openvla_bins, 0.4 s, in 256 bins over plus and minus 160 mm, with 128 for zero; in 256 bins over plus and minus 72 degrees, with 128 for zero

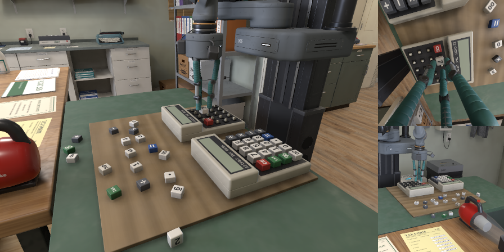R 41 -68 697, 0 91 42, -59 34 -73, 27. Camera 328, 0 -90 -43

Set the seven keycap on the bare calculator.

128 141 135 128 130 129 46
